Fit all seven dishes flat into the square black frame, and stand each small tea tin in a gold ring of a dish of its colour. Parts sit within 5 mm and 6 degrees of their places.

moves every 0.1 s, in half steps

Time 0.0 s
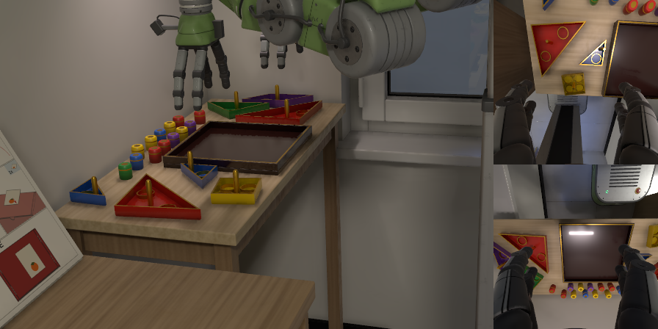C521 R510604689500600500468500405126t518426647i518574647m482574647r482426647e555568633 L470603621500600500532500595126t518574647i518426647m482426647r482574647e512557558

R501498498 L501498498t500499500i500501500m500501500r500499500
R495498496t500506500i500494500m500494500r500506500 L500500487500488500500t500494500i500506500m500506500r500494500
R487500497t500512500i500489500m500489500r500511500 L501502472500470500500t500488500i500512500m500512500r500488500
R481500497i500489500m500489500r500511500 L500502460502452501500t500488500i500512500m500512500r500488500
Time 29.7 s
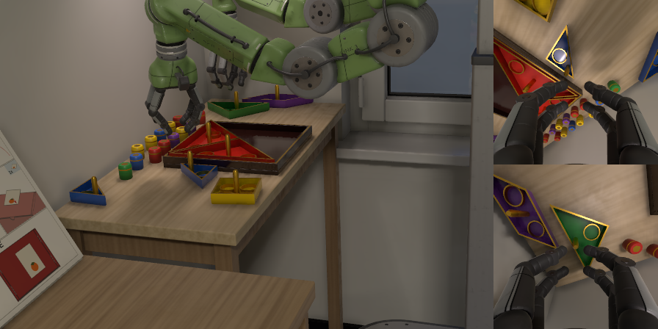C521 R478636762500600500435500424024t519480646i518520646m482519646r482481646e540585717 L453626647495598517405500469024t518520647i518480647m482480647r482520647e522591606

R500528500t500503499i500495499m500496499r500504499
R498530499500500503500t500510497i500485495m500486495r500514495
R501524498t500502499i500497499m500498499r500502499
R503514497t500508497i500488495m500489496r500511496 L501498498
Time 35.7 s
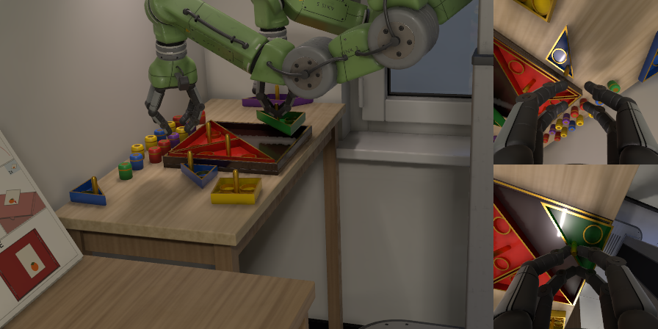C521 R506633685501600501600499498004t519488646i518508645m482505646r482495646e580589686 L453626647495598517405500470024t518520647i518480647m482480647r482520647e522591606

R501510498
R500514500
R502518501
R506520502
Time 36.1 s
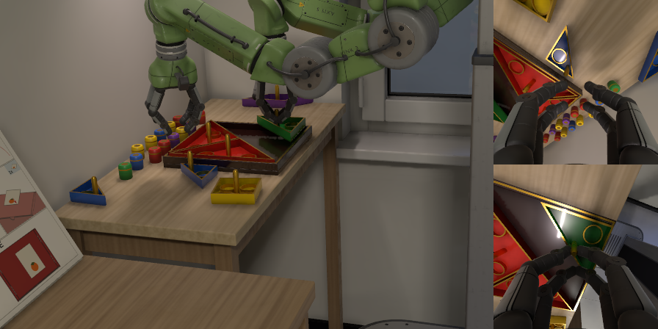C521 R506637685501600502600499498004t519488646i518508645m482505646r482495646e580591686 L453626647495598517405500470024t518520647i518480647m482480647r482520647e522591606

R509520502
R507514501
R504508498
R501502498
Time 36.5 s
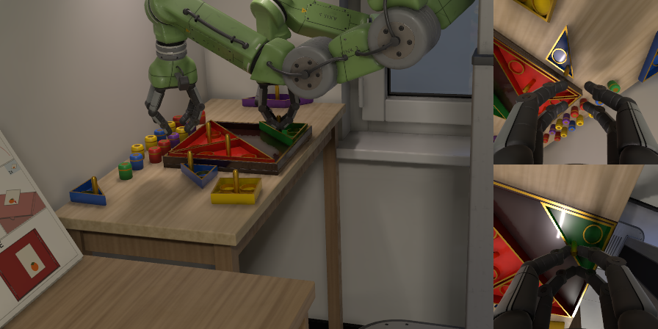C521 R507640686501600502600499498004t519488646i518508645m482505646r482495646e581593686 L453626647495598517405500470024t518520647i518480647m482480647r482520647e522591606

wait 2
R502500501t500516492i500478488m500476486r500524486
R502502501t500506498i500492497m500491496r500509496
Rt500499500i500501500m500501500r500499500
Ri500501500m500501500r500499500
Rt500498500i500501500m500501500r500499500
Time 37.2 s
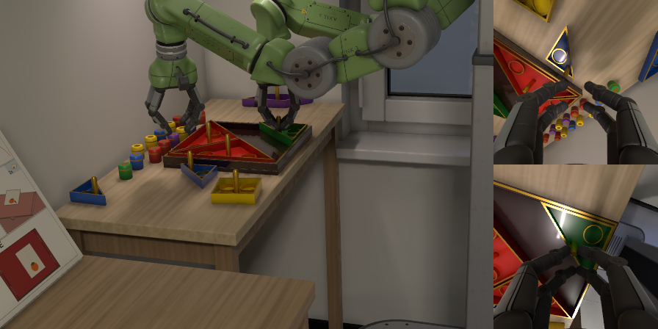C521 R506641686501600502600499498009t519486646i518510646m482507647r482493647e581593686 L453626647495598517405500470024t518520647i518480647m482480647r482520647e522591606

Rt500498500i500502500m500502500r500498500
Rt500494500i500506500m500506500r500494500
R501498498t500492500i500509500m500512500r500488500
R501488498
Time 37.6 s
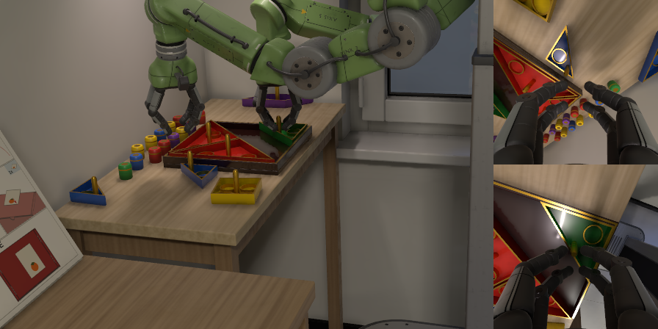C521 R507640686501600502600499498021t519479646i518516646m482514647r482486647e581593686 L453626647495598517405500470024t518520647i518480647m482480647r482520647e522591606

R502476501500504500500t500498501
R499464510500518500500t500502501
R497458521502532501500
R496464539503546500500
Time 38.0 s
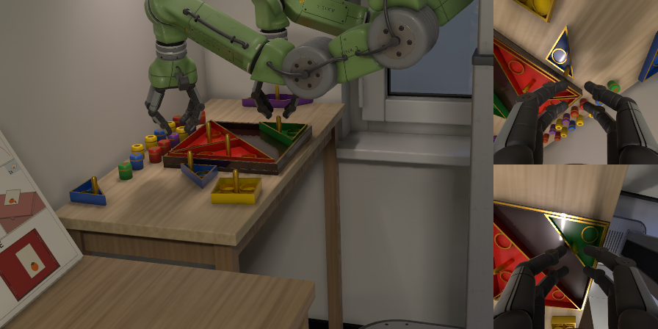C521 R506634688501600502599499485024t519479647i518520646m482519647r482481647e580590686 L453626647495598517405500470024t518520647i518480647m482480647r482520647e522591606

R494478553503556500500
R492488559504560501500
R492494559504562501500
R494498559504562501500
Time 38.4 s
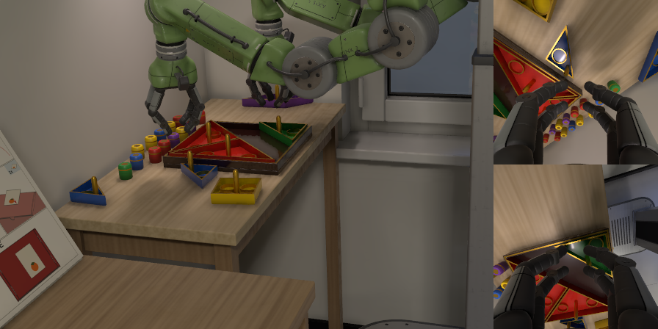C521 R504631702502600504580501440024t519480647i518520646m482519647r482481647e576590687 L453626647495598517405500470024t518520647i518480647m482480647r482520647e522591606

R496500557504562501500
R496498557506566502500e481498510
R496498557506568502500e484494510
R497498558506568502500e482496511
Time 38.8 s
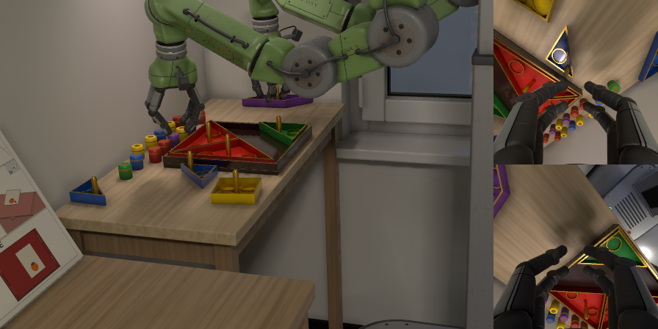C521 R503631714503600506542504409024t519480647i518520646m482519647r482480647e573590689 L453626647495598517405500470024t518520647i518480647m482480647r482520647e522591606

R497498561507570504500e483498514
R497498561506572505500e483500514
R502498559506572505500e481508516 Le499498502
R503498561506574505500e483506517
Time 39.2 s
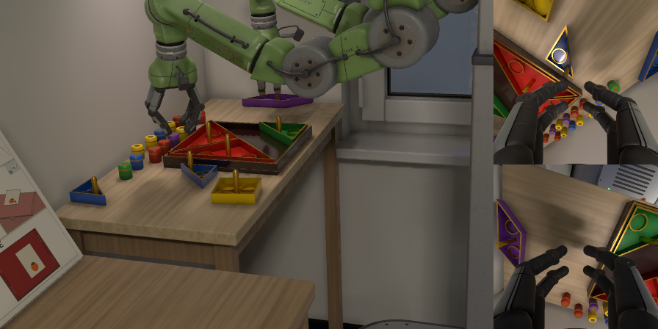C521 R503631728504600508490508401024t519480647i518520646m482519647r482480647e569590692 L453626647495598517405500470024t518520647i518480647m482480647r482520647e522591606

R503496561508574507500e482502518 Le500496500
R506498561508572507500
R507498559508572507500
R509496558508572507500
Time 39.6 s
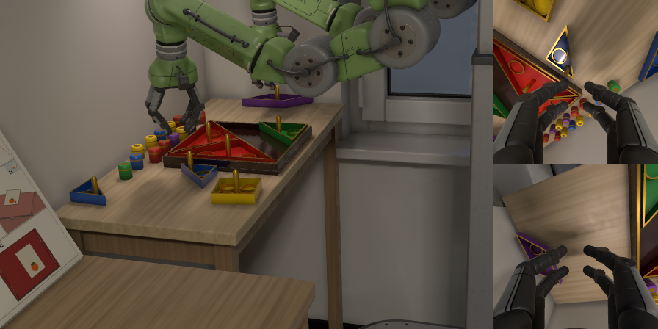C521 R504631741504599511439511421024t519480647i518520646m482519647r482480647e565592697 L453626647495598517405500470024t518520647i518480647m482480647r482520647e522591606

R509496558508570507500
R510496556506568508500
R510498556506566508500
R511498554506564508500
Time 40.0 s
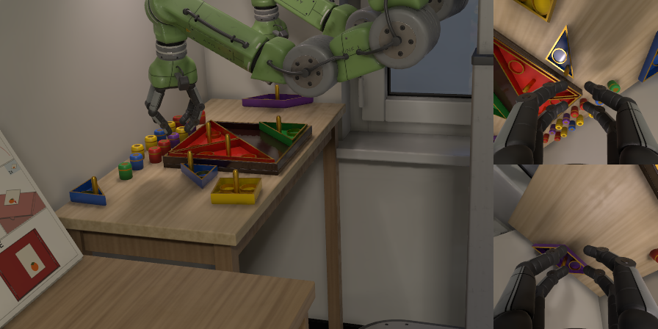C521 R505630752505599513411510456024t519480647i518520646m482519647r482480647e562594702 L453626647495598517405500470024t518520647i518480647m482480647r482520647e522591606

R511496552506564508500
R511498552506562508500
R512500553508558507500
R511504552508556507500
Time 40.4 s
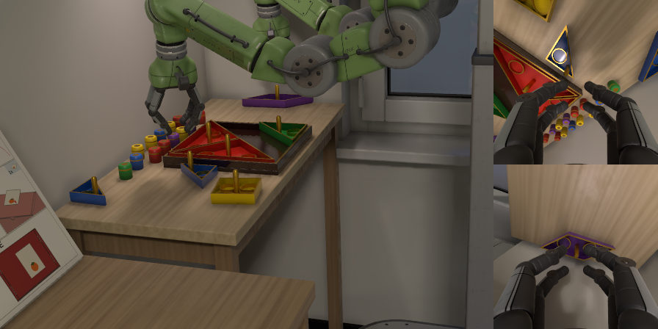C521 R508630764506599514400506500024t519480647i518520646m482519647r482480647e559596708 L453626647495598517405500470024t518520647i518480647m482480647r482520647e522591606

R509510548506552508500
R508518536505542507500e497508516
R507522522503532505500
R505516510503518503500
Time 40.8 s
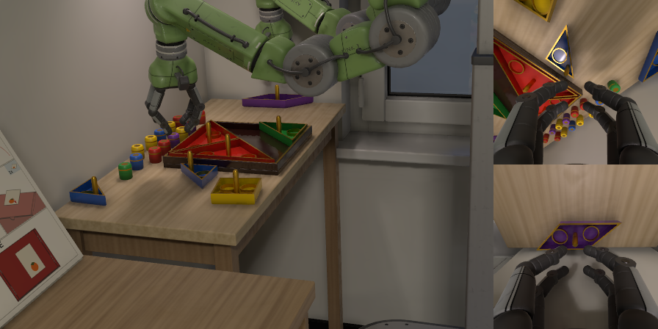C521 R509635772506599516406500534024t519480647i518520646m482519647r482480647e558598712 L453626647495598517405500470024t518520647i518480647m482480647r482520647e522590606

hold
R500498497502500501500
hold
hold
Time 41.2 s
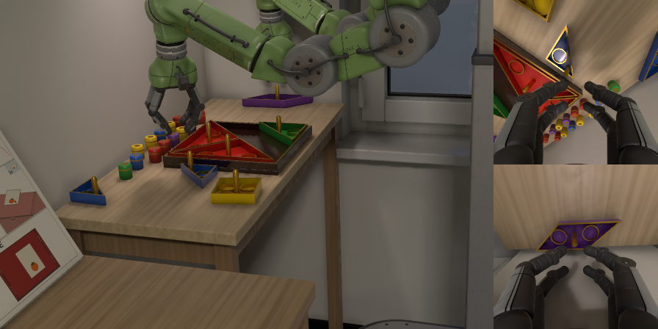C521 R509635772506598516406500535024t519480647i518520646m482519647r482480647e558599711 L453626647495598517405500470024t518520647i518480647m482480647r482520647e522590606

R504512498t500503500i500498501m500498500r500502500
R505526497t500504498i500496499m500495498r500505498
R504530498t500510496i500488496m500486495r500514495
R501524498t500502499i500498499m500497499r500503499
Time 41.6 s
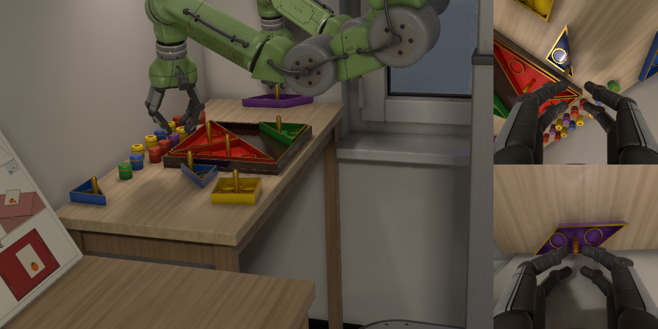C521 R510640772506598516406500535011t519487644i518513644m482512644r482488644e559601711 L453626647495598517405500470024t518520647i518480647m482480647r482520647e522590606

R501514498t500498501i500502501m500503501r500497501
R501508498500500500500i500505503
Ri500503502
R501498498
hold
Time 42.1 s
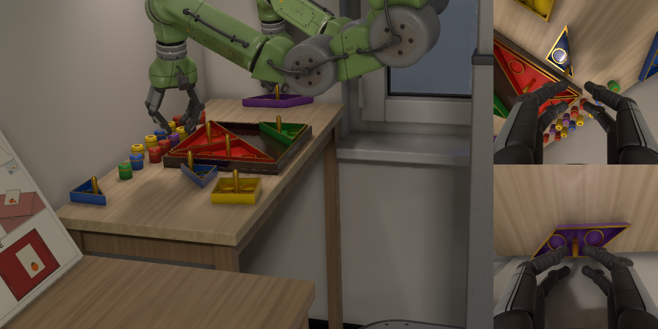C521 R510642772506598516406500535019t519483646i518518647m482517646r482483646e559602710 L453626647495598517405500470024t518520647i518480647m482480647r482520647e522590606

hold
Rt500502500i500496499m500498500r500502500
Rt500504500i500494499m500496500r500504500
hold
Rt500504500i500495500m500496500r500504500
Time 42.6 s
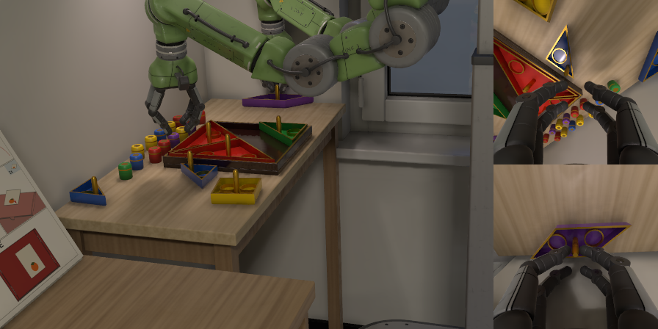C521 R510642772506598516406500535011t519486646i518513646m482514646r482486646e559602710 L453626647495598517405500470024t518520647i518480647m482480647r482520647e522590606

Rt500504500i500496500m500496500r500504500
Rt500504500i500501500m500496500r500504500
Rt500499500m500496500r500504500
Rm500496501r500504501
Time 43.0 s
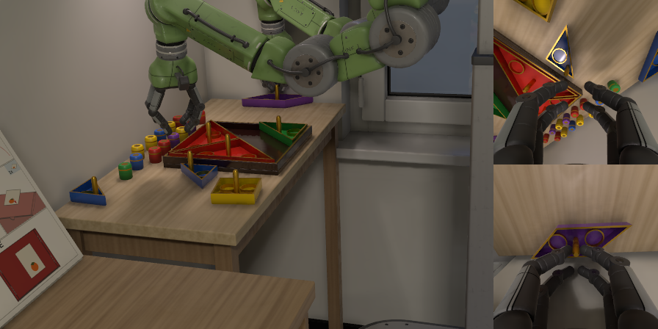C521 R510642772506598516406500535010t519488647i518514647m482510646r482490646e559602710 L453626647495598517405500470024t518520647i518480647m482480647r482520647e522590606

Rm500496500r500504500
Rm500495500r500505500
Rt500505498i500493498m500494497r500506497
Rt500514495i500481492m500483491r500517491
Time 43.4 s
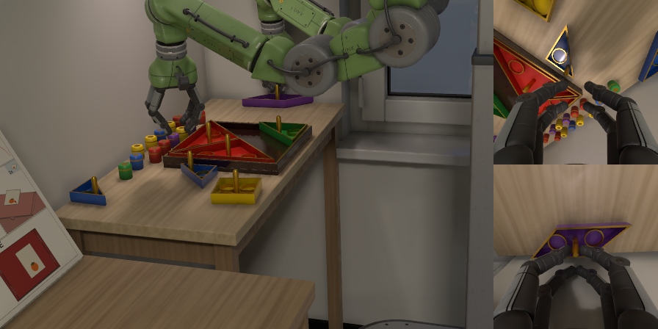C521 R510642772506598516406500535010t519487646i518513646m482507647r482493647e559602710 L453626647495598517405500470024t518520647i518480647m482480647r482520647e522590606

Rt500504500i500499500m500497500r500503500
Rt500505498i500491497m500489496r500511496
Rt500513493i500479490m500478488r500522488
Rt500520488i500469482m500469479r500531479
hold
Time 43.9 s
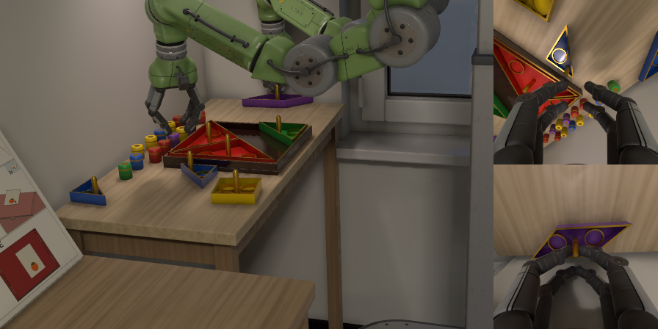C521 R510642772506598516406500535005t519490646i518511646m482505646r482495646e559602710 L453626647495598517405500470024t518520647i518480647m482480647r482520647e522590606

Rt499520489m500469480r500531480
Rt499514494i500478489m500477487r500523487
Rt500508497i500486494m500485493r500515493
Rt500508497
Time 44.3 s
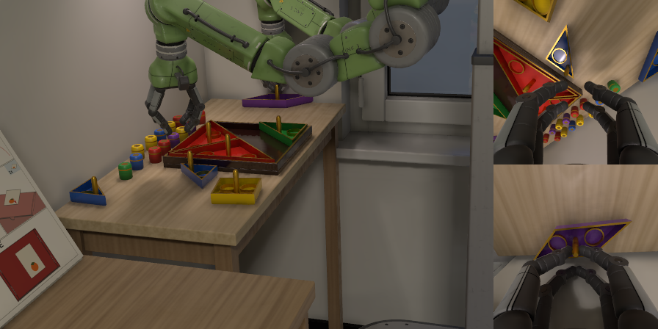C521 R510642772506598516406500535005t518490646i518511646m482505646r482495646e559602710 L453626647495598517405500470024t518520647i518480647m482480647r482520647e522590606

R501494498
R501478498
R501458498
R501440496500498500500
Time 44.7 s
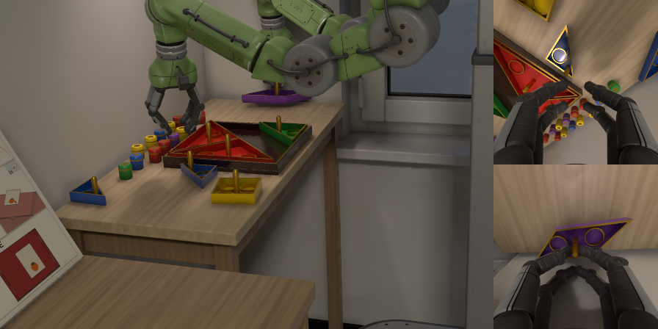C521 R510638772506598517406500535006t518489646i518511646m482505647r482495647e559601711 L453626647495598517405500470024t518520647i518480647m482480647r482520647e522590606

R498430487500492500500t500511495i500485493m500483491r500517491
R488432456500482500500t500513494i500482492m500480489r500520489
R479442424498470499500t500515493i500479490m500477487r500523487
R473462400498460499500t500517491i500476487m500474484r500526484
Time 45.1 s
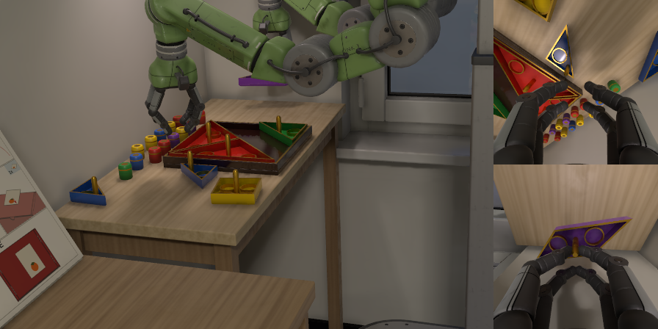C521 R508625766504598517403499526006t518489646i518511646m482505646r482495646e559594708 L453626647495598517405500470024t518520647i518480647m482480647r482520647e522590606

R469478389500454500500t500519490i500473485m500471482r500529482
R468492380500450500500t500521489i500471483m500469480r500531480
R469498376498446499500
R474500377498442499500
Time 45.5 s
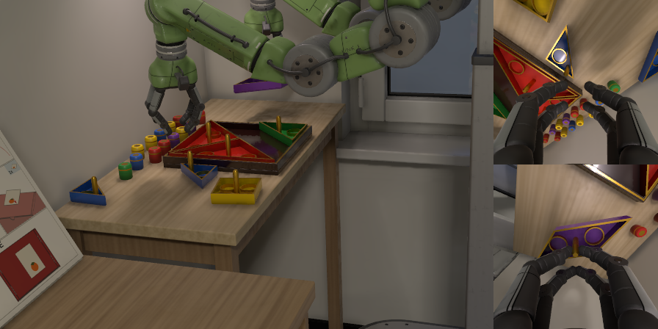C521 R500621739498598518401500486005t518490646i518510646m482505646r482495646e563594697 L453626647495598517405500470024t518520647i518480647m482480647r482520647e522590606

R478500378498442499500i499471483
R485500376497442500500
R491502376497442500500
R498502374497442500500
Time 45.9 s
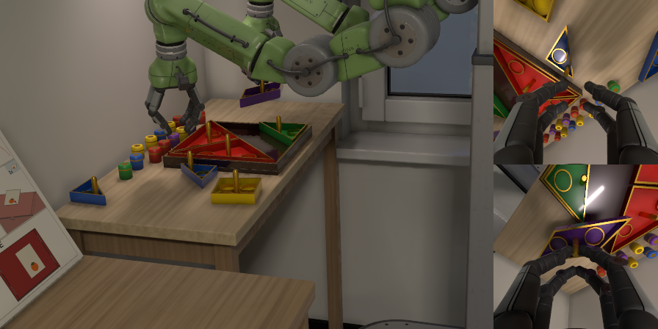C521 R496621717492598516413500451005t518490646i518510646m482505646r482495646e569595689 L453626647495598517405500470024t518520647i518480647m482480647r482520647e522590606

R502500375498442499500
R506500376498446499500
R511502377497450500500
R515504381497454500500
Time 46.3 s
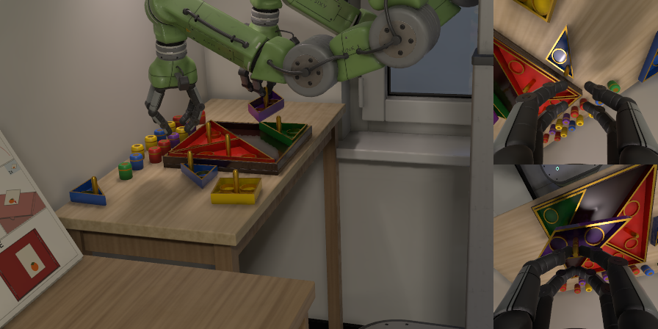C521 R496621690487598512439501421005t518490646i518510646m482505646r482495646e573595685 L453626647495598517405500470024t518520647i518480647m482480647r482520647e522590606

R516508390497460500500
R512520413498470499500
R510534440498480499500
R506542468
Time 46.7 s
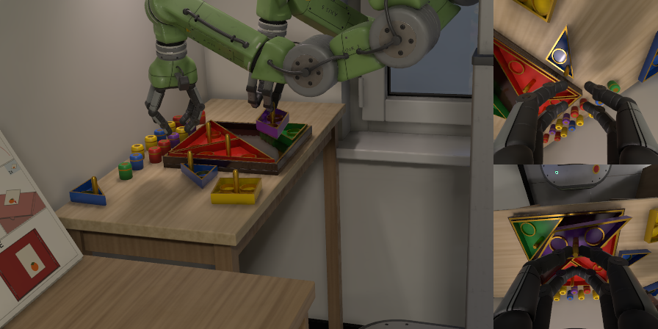C521 R499626668484599507463501407005t518490646i518510646m482505646r482495646e574598683 L453626647495598517405500470024t518520647i518480647m482480647r482520647e522590606

R503542490i499471483
R501526498i499471483
Ri499471483
Ri499471483e523452507
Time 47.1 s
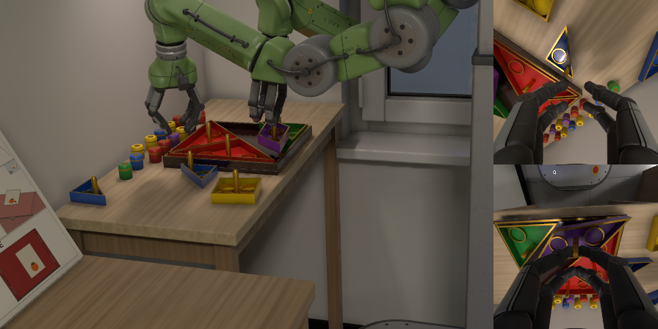C521 R499632667484599507464500407005t518490646i518510646m482505646r482495646e575602683 L453626647495598517405500470024t518520647i518480647m482480647r482520647e522590606

Ri498471483e523450507
Ri498471483
Ri498471483
Ri498471483
R502500504502514501500i498471483
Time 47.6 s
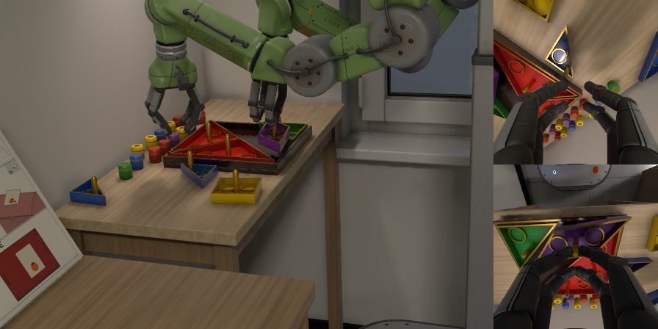C521 R499631667484599506464500407005t518490646i518510646m482505646r482495646e575602683 L453626647495598517405500470024t518520647i518480647m482480647r482520647e522590606

R500500506503526500500i498471483e498490499 Le500502500
R502502504501520498500i498471483
R502506501i498471483
R503510500i498471483
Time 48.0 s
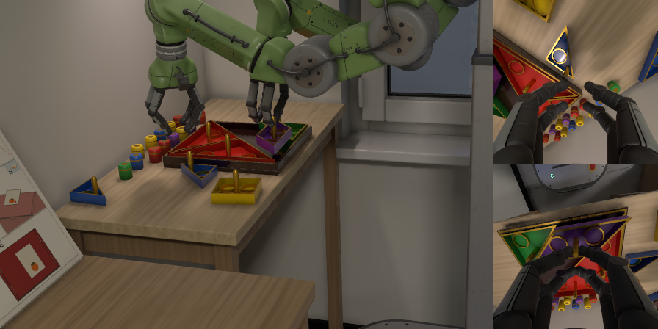C521 R499633668486599509452501412005t518490646i518510646m482505646r482495646e575601683 L453626647495598517405500470024t518520647i518480647m482480647r482520647e522591606

R503508500i498471483
R503514500i498471483
R501520498i498471483
R501520498i498471483
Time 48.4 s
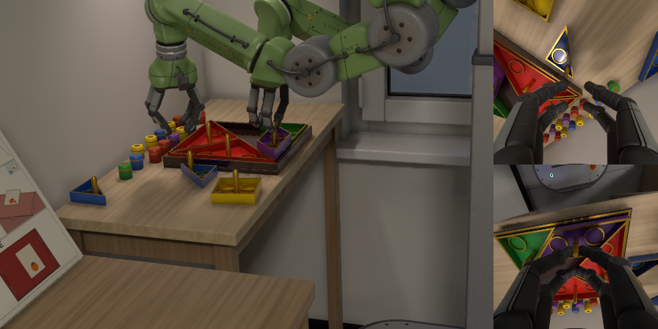C521 R499636668486599509452501412005t518490646i518510646m482505646r482495646e576603683 L453626647495598517405500470024t518520647i518480647m482480647r482520647e522591606

R503520497i498471483
R503514497t501520489i498471483
R501508498i498471483
Ri498471483
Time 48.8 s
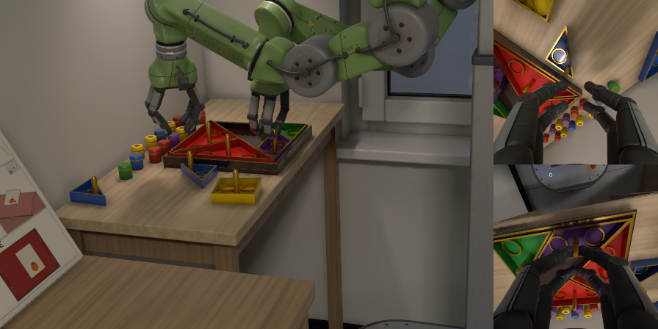C521 R499639667486599509452501412005t519490646i518510646m482505646r482495646e576605683 L453626647495598517405500470024t518520647i518480647m482480647r482520647e522591606

Ri498471483
Ri498471483
Ri498471483
Ri498471483
Ri498471483
Ri498471483
R504498501i498471483
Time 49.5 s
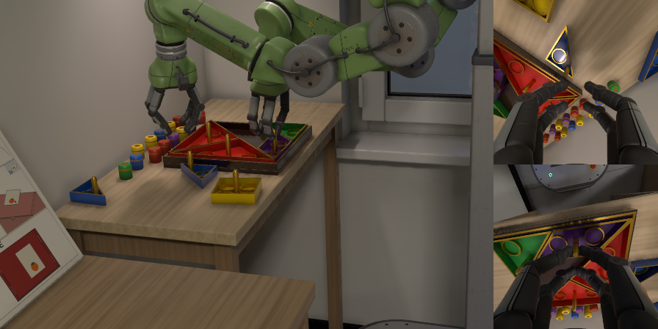C521 R499639667486599509452501412005t519490646i518510646m482505646r482495646e576605683 L453626647495598517405500470024t518520647i518480647m482480647r482520647e522591606

Ri498471483
Ri498471483
Ri498471483
Ri498471483
R502500501t500511495i499484493m500483491r500517491 L509508505500498500500
